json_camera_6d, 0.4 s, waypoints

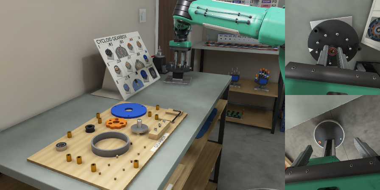R 500 -383 1159, -1 95 32, 62 -25 74, 110. L 204 -177 1392, 0 94 33, -84 -18 51, 22. Base. Camera 403, 0 -94 -33
{"right": {"position": [0.500, -0.383, 1.159], "rotation": [-0.782, -0.206, 0.589, 0.624, -0.250, 0.741], "gripper": 0.110}, "left": {"position": [0.204, -0.177, 1.392], "rotation": [-0.540, 0.280, -0.794, -0.842, -0.180, 0.509], "gripper": 0.022}, "base": [0.000, 0.000, 0.000]}

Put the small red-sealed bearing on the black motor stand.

{"right": {"position": [0.500, -0.383, 1.159], "rotation": [-0.782, -0.206, 0.589, 0.624, -0.250, 0.741], "gripper": 0.110}, "left": {"position": [0.204, -0.167, 1.396], "rotation": [-0.540, 0.280, -0.794, -0.842, -0.180, 0.509], "gripper": 0.000}, "base": [0.000, 0.000, 0.000]}
